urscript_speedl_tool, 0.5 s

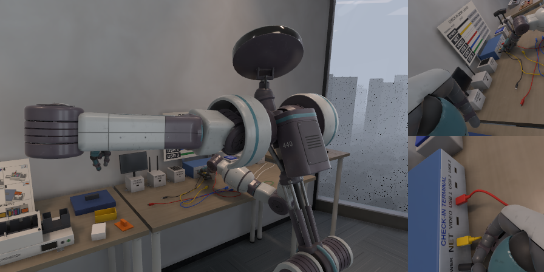R -26 592 1706, -78 35 52, 60 66 45, 0, tips 23 48 134, 28 68 137, 9 56 79. L -450 339 1110, 0 98 18, -31 17 -94, 9, tips 21 -37 153, 23 -79 155, 9 -54 93. Base. Camera 1425, 0 18 98, 100 0 0

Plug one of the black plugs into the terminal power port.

speedl(in_tool([-0.003, 0.000, -0.007, 0.00, 0.00, 0.00]), a=5) # right
rq_move(255) # right
set_thumb([-0.005, -0.033, 0.016]) # right
set_index([-0.005, 0.033, 0.016]) # right
set_middle([0.000, -0.001, 0.012]) # right
speedl(in_tool([0.000, 0.000, 0.000, 0.00, 0.00, 0.00]), a=5) # left
rq_move(235) # left
set_thumb([0.000, 0.000, 0.000]) # left
set_index([0.000, 0.000, 0.000]) # left
set_middle([0.000, 0.000, 0.000]) # left
set_base([0.000, 0.000, 0.000])
